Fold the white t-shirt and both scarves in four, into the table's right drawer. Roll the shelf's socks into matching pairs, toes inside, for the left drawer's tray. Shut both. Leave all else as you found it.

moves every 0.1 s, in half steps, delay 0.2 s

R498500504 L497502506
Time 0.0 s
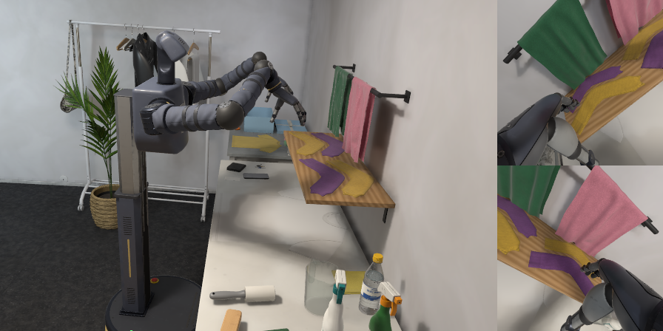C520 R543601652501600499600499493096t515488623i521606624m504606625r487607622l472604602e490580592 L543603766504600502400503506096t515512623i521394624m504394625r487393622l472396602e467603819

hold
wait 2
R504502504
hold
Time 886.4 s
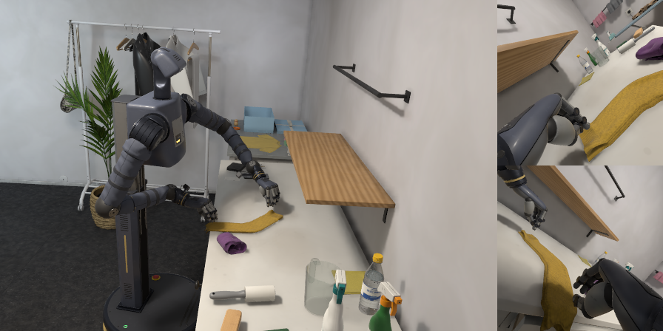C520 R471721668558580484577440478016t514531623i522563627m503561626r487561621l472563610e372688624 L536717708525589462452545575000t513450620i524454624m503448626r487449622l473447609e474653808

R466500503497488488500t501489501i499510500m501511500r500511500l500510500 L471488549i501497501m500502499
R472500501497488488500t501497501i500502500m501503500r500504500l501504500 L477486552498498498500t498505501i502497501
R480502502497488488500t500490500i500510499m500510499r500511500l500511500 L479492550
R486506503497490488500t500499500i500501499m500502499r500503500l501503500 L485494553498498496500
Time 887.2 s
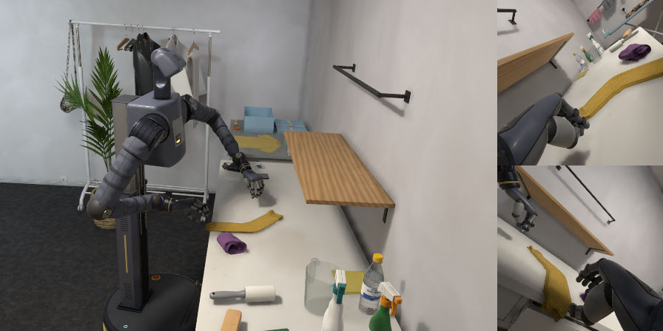C520 R461721668573568492567426493047t515516624i521578625m504578625r487578622l472581610e371683611 L517717726522592468449539577000t513453620i524455624m503449626r487449622l473447609e455646822

R498518502498496496500t500497500i500502500m500503500r500502500l500502500 L495494548t497504501
R498522502498494496500t500496500i500504500m500504500r500503500l500503500 L487496549t497504501i503494502
R498526504499494494500i500503500m500502500 L473504550499502494500
R498528504501494492500t501495500i500506500m500505500r500505500l500505499 L462512544498504498500
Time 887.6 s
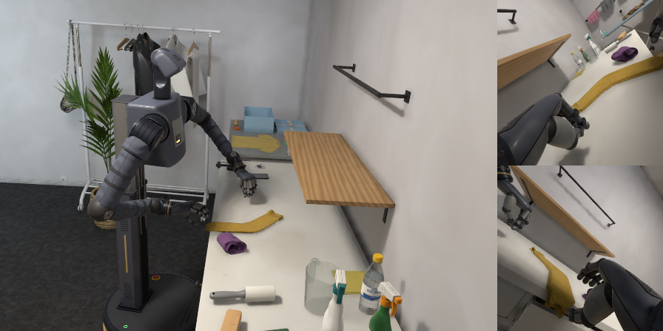C520 R461724668576565494565424495055t514512624i521581625m504582625r487582622l472584610e373683609 L509719732521592467449539577000t513454619i524455624m503449626r487449622l473447609e442649824

R498528504501494494500t501497500i500502500m500502500r500502500l501502500 L466510541500502498500e475484510
R498528502499494494500t500495500i500505500m500505500r500505500l501502500 L473510534i501497501e491476511
R500526502499492494500t500497500i500502500m500502500r500502500l500502500 L476512524t497503500e509470513
R502524502t500495500i500504500m500505500r500505500l500504499 L486510519502502500500i500499500e529468513
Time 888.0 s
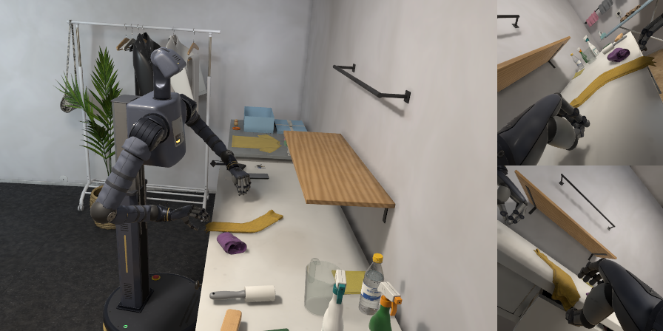C520 R461729668579561498561421498064t515507624i521587625m504586625r487587622l473589609e376685608 L502720739522592466450540577000t512455620i526451625m503449626r487449622l473447609e429651824

R506524503500496498500t500498500m500503500r500502500l500503499 L493508511i498500500e535470513
R516520504500498498500t500497500i500503500m500504500r500504500l500503499 Li498501500e539472514
R524518502t500498500i500503500l500503499 L497506508500500502500i498499500
R528514503t500498500
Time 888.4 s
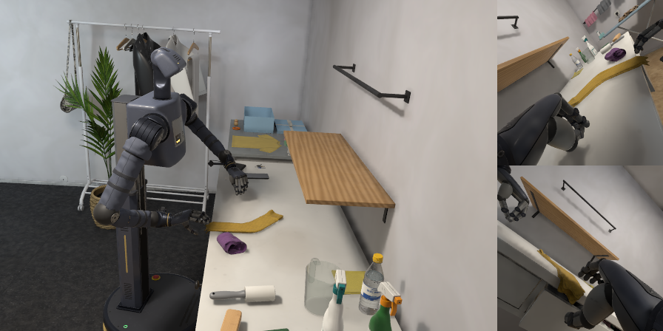C520 R462733669581559501559419500072t515503624i521590625m504591625r487591622l473592608e379686608 L500721740521592467450539577000t511456619i524451625m503449626r487449622l473447609e427650824

R528508503t500498500m500501500 Lt498501501m501501499
R530504503 Li499500500
R532504503m500501500r500501500 Li499501500
R530504503
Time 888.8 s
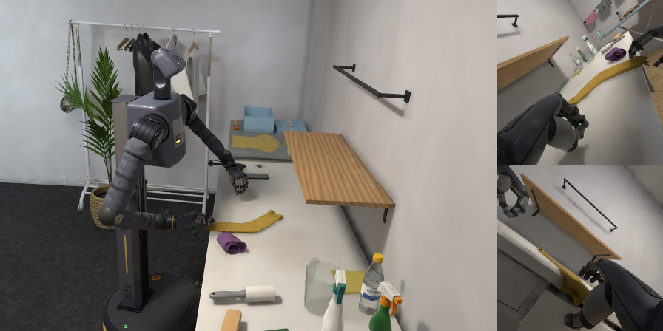C520 R468735669581559501559419500077t515501624i521593625m504592625r487593622l472594607e382688610 L500721741521592467450539577000t511456620i523451625m504449626r487449622l473447609e427649824

R526502503 Lm500502499
R516502502
R508500501t500501500r500498500l500499500
R502498502t500506500i500497500m500498500 Li499502499
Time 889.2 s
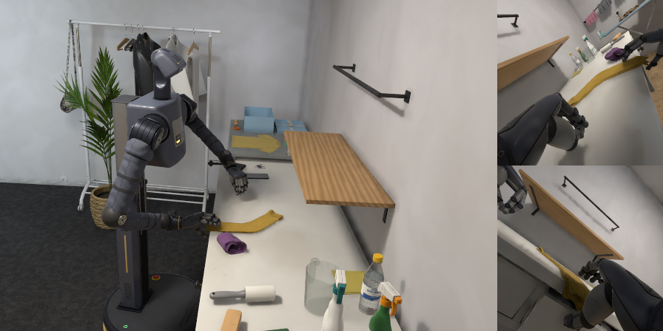C520 R473735669581559501559419500077t515501624i521593625m504593625r487593622l472594607e385690610 L500721741521592467450539577000t511457620i522451625m504449626r487449622l473447609e427649825

R498494502t500503500m500497500l500499501
R496492502t500509500i500496500r500495500l500495502
R496492502t500508500i500496500m500497500r500493500l500493502 Lm500501500
R494494503t500509500i500495500m500497500l500494501
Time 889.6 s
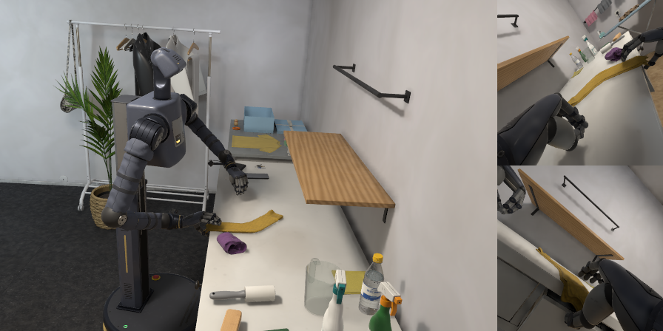C520 R473733669581559501559419500070t515505624i521590625m504590625r487591622l472592608e384689610 L500721741521592467450539577000t511457620i521451625m504449626r487449622l473447609e427649824

R492494503t500501500i500498500r500498500l500501500
R490494503t500502500i500499500m500499500r500497500l499500499 Lm500501499
R490496501t501511499i500494500m500496500r500496500l499499499
R494496501t500501500i500496500m500495500r500497500l499500499
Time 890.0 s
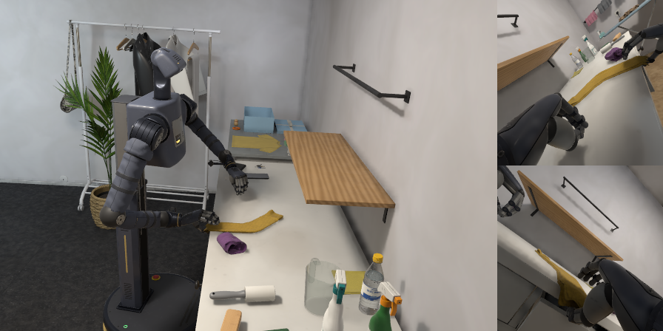C520 R472731669581559501559419500061t515511624i521586625m504588625r487585622l473585610e383688609 L500721741521592467450539577000t511457620i521451625m504449626r487449622l473447609e427649824

R498498502t500501500i500495500m500495500r500497500l500503498
R498498502m500495500l499505498
R500498502t500508500i500496500m500499500r500496500l499499498
R500498502t501521497i500490499m500496499l499498498
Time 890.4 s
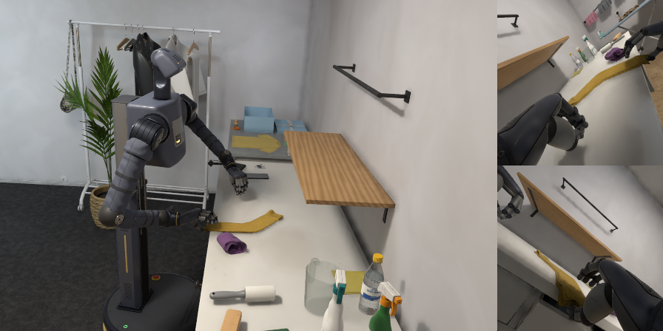C520 R471730669581559501559419500052t515515624i521581625m504582625r487581622l474582611e382688608 L500721741521592467450539577000t511457620i521451625m504449626r487449622l473447609e427649824

R500500502t500503500i500495500m500495500r500495500l500502498
R500500502l500500499
Rt499493501i500499500m500496500r500496500l500496500
R500500502i500499500m500498500r500496500
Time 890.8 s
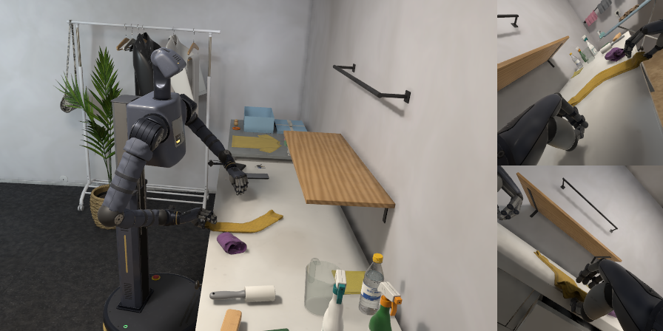C520 R470729669581559501559419500038t515523624i521574625m504577625r487576622l473582609e382688608 L500721741521592467450539577000t511457620i521451625m504449626r487449622l473447609e427649824

R500498502t501510498i500495499r500495500l500493500
Rt500501500i500499500m500498500r500497500l500499500
R500500502t500502500i500496500m500495500r500496500l500496500
R500500502t499500501l500496500
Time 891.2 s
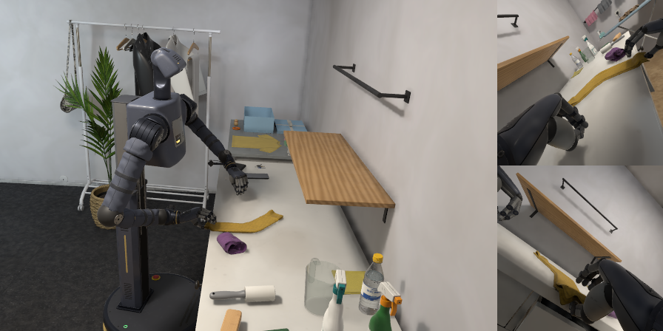C520 R470728668581559501559419500032t516526623i521571625m504575625r487571622l473575609e382687608 L500721741521592467450539577000t511457620i521451625m504449626r487449622l473447609e427649824

R500500504i500496500m500495500r500495500
R500500504t500503500i500496500m500495500l500495500
Rt500503500
R500502502t501507499i500497500m500499500r500497500l500495500
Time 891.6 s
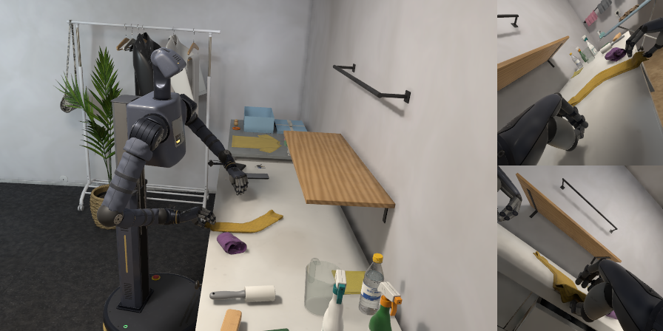C520 R470728669581559501559419500028t515526624i521567625m504569625r487567622l472571609e382687608 L500721741521592467450539577000t511457620i521451625m504449626r487449622l473447609e427649824

Rt502518495i499492498m500496499r500497500l500496500
Rt500503500i500497500m500496500r500498500l500498500
R500502502t500508498i500495499m500496499r500497500l500497500
Rt499492503i500502502m500499501r501500500l500500499
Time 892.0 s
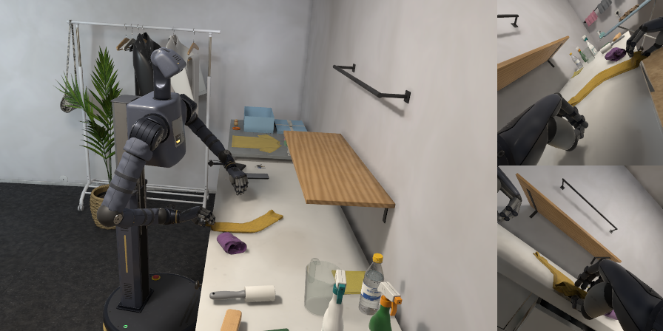C520 R470728669581559501559419500010t516538622i521561624m504565625r487563622l472566609e381687608 L500721741521592467450539577000t511457620i521451625m504449626r487449622l473447609e427649824

Rt500503500i500498500m500499500r500496500l500496500
R500504502t499495502i500501501m500499501r500499500l500499500
R498506502t500505499i500496499m500498500r500495500l500495500 Lt499502500
R498506502t501516494i500490497m500495498r500496500
R498506502t500502501i500496500m500495500
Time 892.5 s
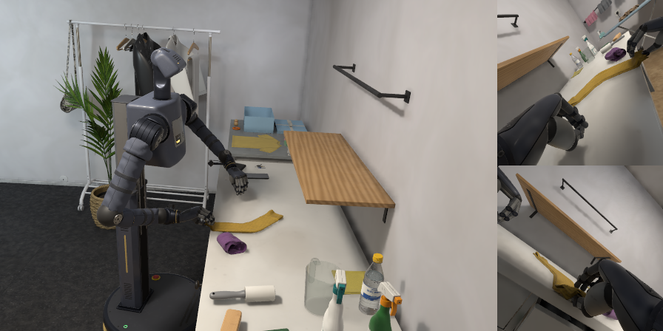C520 R470728669581559501559419500012t515535624i521561625m504563625r487561622l472563609e381687608 L500721741521592467450539577000t511457620i521451625m504449626r487449622l473447609e427649824

R498506502 Lt499501500i500501500
R498506502t500492502i500503501m500497501
Rt501513496i500493498m500497499r500496500l500495500
R500504504t500501500i500499500m500499500r500500499l500499500
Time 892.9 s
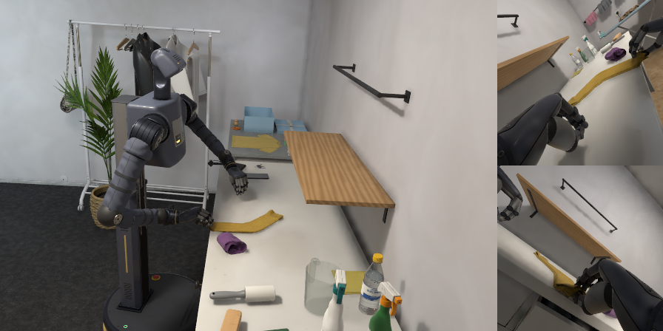C520 R469728669581559500559419501005t515538624i521557625m504558625r487557622l472559609e381687608 L500721741521592467450539577000t511457620i521451625m504449626r487449622l473447609e427649824

Rt501510497i500495498m500498499r500496500l500496500 Lm500502499
R500504502t500496501i500501500m500498500
Rm500496500r500496500l500495500 Lt499500500
Ri500501500m500496500r500494500l501495500
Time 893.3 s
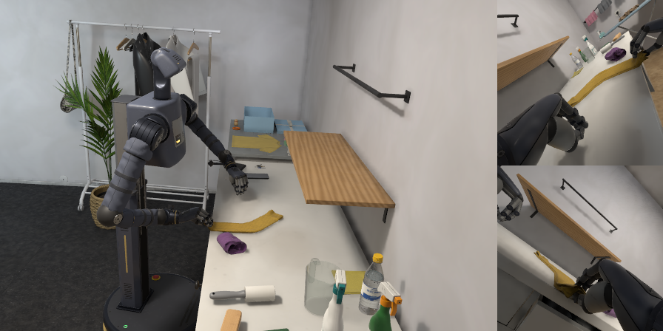C520 R469729669581559501559419500001t516541623i521556625m504556625r487554622l472556609e381687608 L500721741521592467450539577000t511458620i521452625m504449626r487449622l473447609e427649824

Rm500495500l501495500
Ri500501500m500495500r500496500
Rm500495500l500498500
Rt500507498i500498500m500498499r500502500l500502500
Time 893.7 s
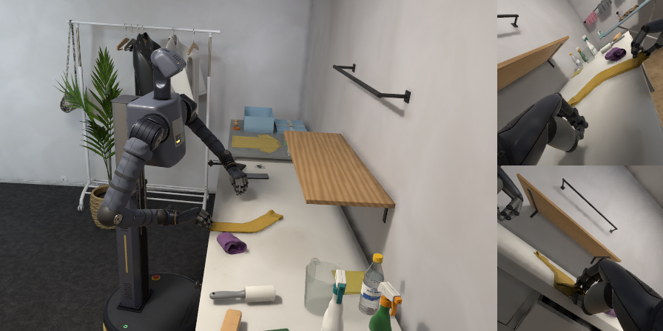C520 R469729669581559501559419500003t515536624i521557625m504552625r487548622l473550609e381687608 L500721741521592467450539577000t511458620i521452625m503449626r487449622l473447609e427649824

Rt502523491i499489496m501495496r500502500l500502500
Rt500506500i500496500m500497499r500499500l500499500
Rt499498501i500498501m500499500r500498500
Rt501511497i500496499m500495498r500499500l500499500
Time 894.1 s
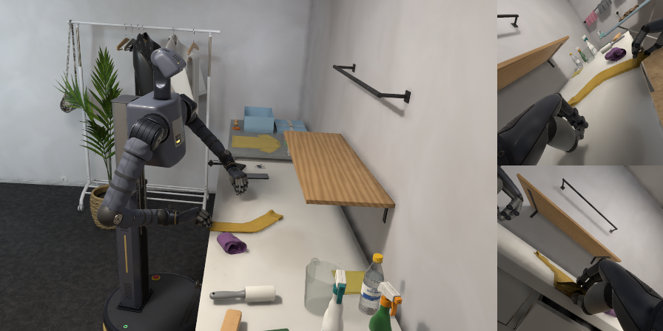C520 R469729669581559501559419500000t516540624i521555624m504552626r487549622l473551609e381687608 L500721741521592467450539577000t511458620i521452625m503449626r487449622l473447609e427649824

Rt503529487i499486494m501489495r500499500l500499500 Lt499499501
Rt506542476i498479489m502485492
hold
hold
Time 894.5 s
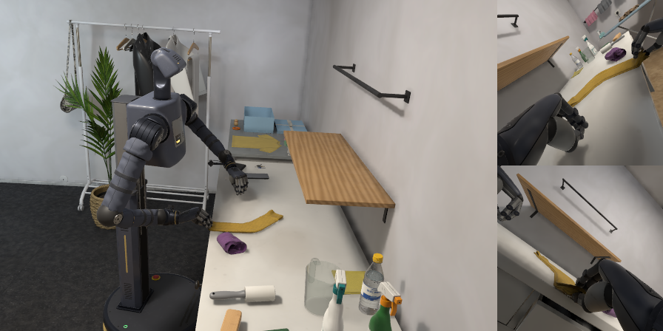C520 R469729669581559501559419500000t516540624i522554625m503551626r487547622l472549609e381687608 L500721741521592467450539577000t510457620i521452625m503449626r487449622l473447609e427649824

hold
hold
Ri498478489m503485492
hold
R500502502
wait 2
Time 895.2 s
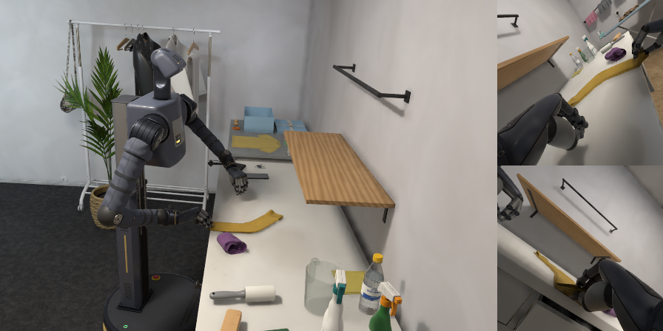C520 R469729669581559500559419500000t515541624i520555625m503550626r487547622l472549609e381687608 L500721741521592467450539577000t510457621i521452625m503449626r487449622l473447609e427649824

R502494502499500514500
R504486500499502528500
R506482503499502534500
R506482503499500532500
R508484503499500532500 Lt499500499
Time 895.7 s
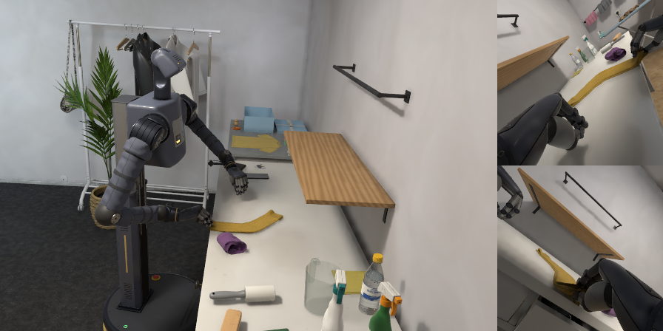C520 R469727668573569500569427500000t515541624i520555625m503550626r487547622l472549609e377685608 L500721741521592467450539577000t510457621i521452625m503449626r487449622l473447609e427649824

R508488503499500534500
R510490503499500534500
R510490501499500532500 Lt499500500
R512492501499500532500
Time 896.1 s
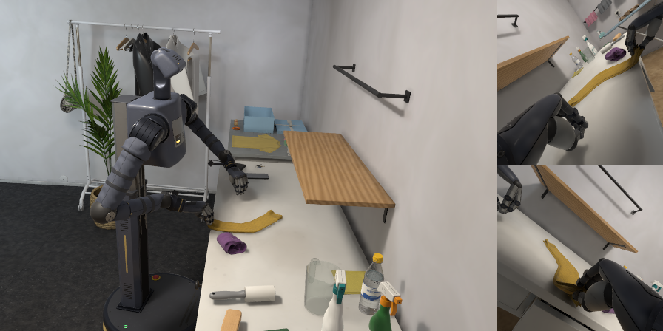C520 R470724668553585500585447500000t515541624i520555625m503550626r487547622l472549609e375685610 L500721741521592467450539577000t510457620i521452625m503449626r487449622l473447609e427649824

R512494501499502534500e529500471
R514496503499502534500
R516498504501500534500
R516498504501500534500
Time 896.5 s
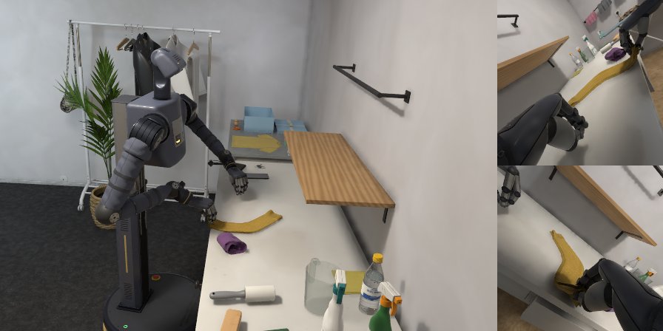C520 R472722668531595500595469500000t515541624i520555625m503550626r487546622l472549609e382689612 L500721741521592467450539577000t510457620i521452625m503449626r487449622l473447609e427649824

R516498504499500534500
R516500504499500534500
R518502504499500532500
R518502502499500532500
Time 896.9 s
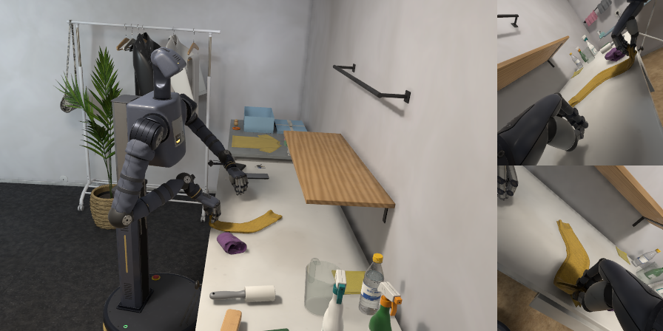C520 R474721668507600500600493500000t515541624i520555625m503550626r487546622l472549609e394694617 L500721741521592467450539577000t510457620i521452625m503449626r487449622l473447609e427649824

R516504504499500534500
R516506504499500534500
R518508504499500534500
R518508504499500534500e547500494
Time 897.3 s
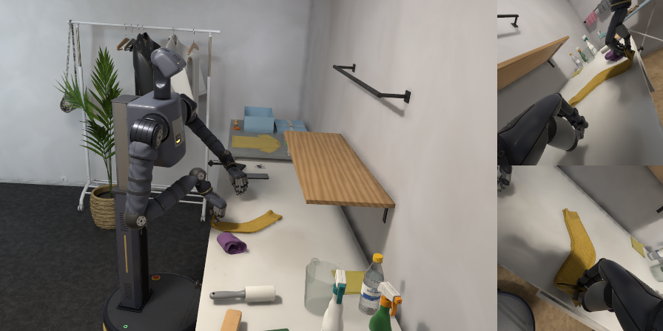C520 R476721668483598500598517501000t516541624i520555625m503550626r487546622l472549609e407697623 L500721741521592468450539577000t510457620i521452625m503449626r487449622l473447609e427649824

R518510504501500534500e550496483
R518512504501502534500e553492473
R516512502499502534500e551488471
R516514504499500534500e549486471
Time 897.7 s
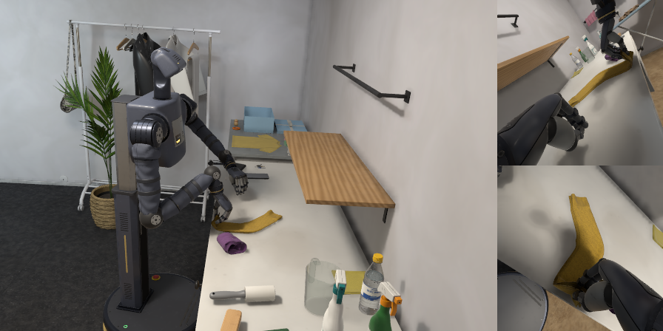C520 R479722668459591500591541501000t516541624i520555625m503550626r487546622l472549609e422697626 L500721741521592467450539577000t510457620i521452625m503449626r487449622l473447609e427649824

R518516504501500532500e545484470
R518520504501500532500e543484470
R516522504499500532500t505540477e539482472
R514520503499500532500e537482473
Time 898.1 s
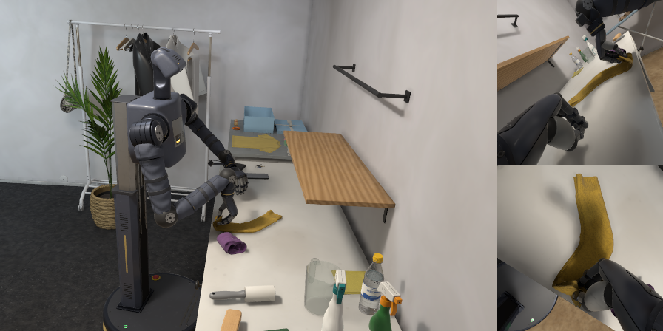C520 R482724668438578500578562500000t516541624i520555625m503550626r487546622l472549609e436694625 L500721741521592467450539577000t510457620i521452625m503449626r487449622l473447609e427649824

R510516501499500528500e533480467
R506512501500500516500e518486460
Rt505539477e500492456
R500500502501500490500t504530484i500483493m502490494r500503500l500503500e487494447
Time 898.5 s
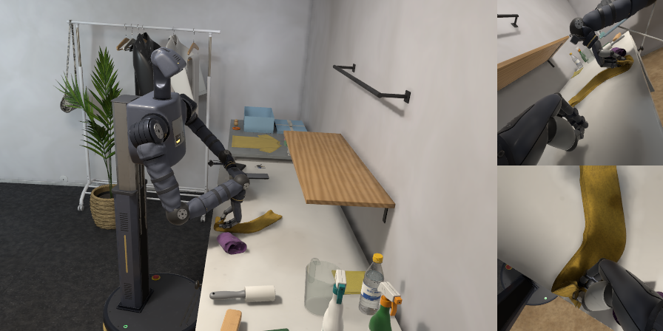C520 R483727668422563499563578500000t516542624i520555625m503550627r487546622l472549609e445690624 L500721741521592467450539577000t510457620i521452625m503449626r487449622l473447609e427649824

R502498504500500480500t501512495i501492497m501498497r500506500l500505500e482490436
R502498504500500476500t499496500i500502500m500507499r500510500l501508500e483488432
R504498502500500476500i499500500m499505498r500507500l500505500e483488432
R504496502500500478500t498492500i499505500m499509499r500508500l500506500
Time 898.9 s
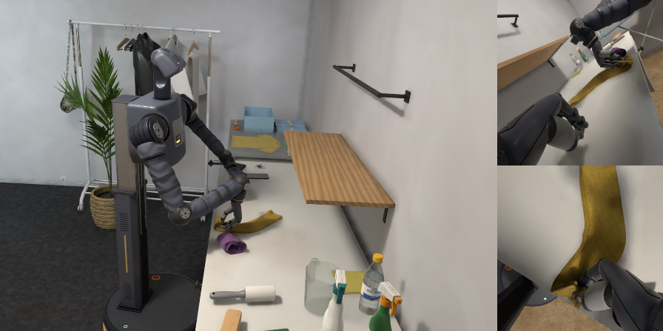C520 R484727668428569499569572500000t517541624i522555625m505552626r487550622l472552609e446688617 L500721741521592467450539577000t510457620i521452625m503449626r487449622l473447609e427649824

R506496503500500478500m500505499l500506500
R504498502500500478500t500494500i500505500m500505500r500506500l500507500
R504500502502500478500i500504500m500503500r500504500l500507500
R504502502502500476500t500497500i500504500m500503501r500504500l500505500
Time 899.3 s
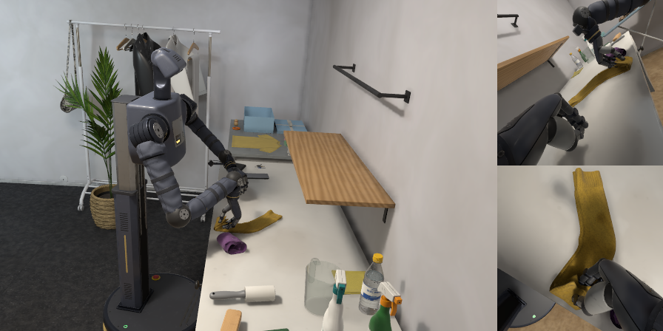C520 R485726668441581499581559500011t515534624i521560625m504560625r487559622l473560609e444688612 L500721741521592467450539577000t510457620i521452625m503449626r487449622l473447609e427649824

R504504502501500474500t500496500i500504500m500504500r500504500l500505500
R504504504501500474500i500503500m500504500r500504500l500504500
R506504505501500474500t500496500i500503500m500504500r500504500l500504500
R506504503501500474500t500496500i500503500m500503500r500504500l500503500
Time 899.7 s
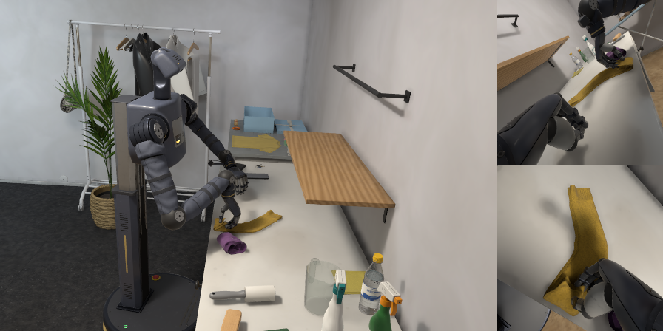C520 R486726668457590499590543501020t515530624i521564625m504564625r487564622l472567609e439688609 L500721741521592467450539577000t510457620i521452625m503449626r487449622l473447609e427649824

R504506502501502474500t500496500i500504500m500503500r500504500l500504500
R504506502501502474500t500496500i500504500m500503500r500503500
R500506502501500474500t500496500i500504500m500504500r500503500l500504500
R500506502499500474500e455484447
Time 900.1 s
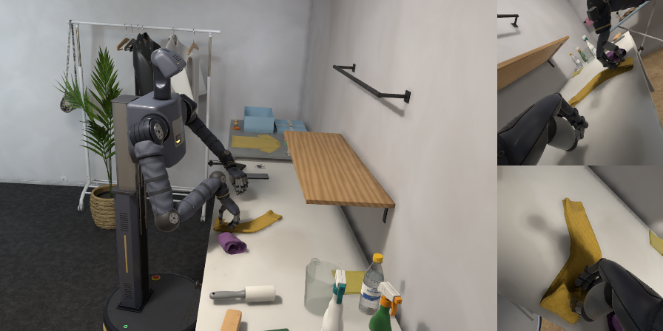C520 R488726668476597500597524500028t515525624i521568625m504568625r487569622l472571609e433689606 L500721741521592467450539577000t510457620i521452625m503449626r487449622l473447609e427649824

R498506504499500474500t500498500i500502500m500503500r500503500l500503500
R498506502501500474500r500502500 Lt499499500
R498508502501500474500t500498500i500502500m500502500r500502500l500502500
R498506502501500474500
